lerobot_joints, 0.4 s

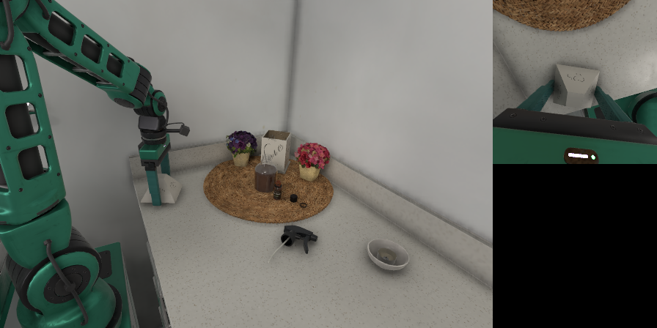R joints -22 -3 24 133 -1 49 75, 500 202 914, 0 0 -100, -46 -89 0, 100. Camera 403 -552 1372, 41 80 -45, 89 -45 2
{"j1.pos": -22.2, "j2.pos": -2.8, "j3.pos": 24.5, "j4.pos": 133.3, "j5.pos": -1.0, "j6.pos": 48.6, "j7.pos": 74.5, "grip.pos": 78}

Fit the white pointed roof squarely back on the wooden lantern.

{"j1.pos": -21.4, "j2.pos": -6.3, "j3.pos": 23.4, "j4.pos": 129.1, "j5.pos": -3.6, "j6.pos": 56.1, "j7.pos": 74.7, "grip.pos": 74}
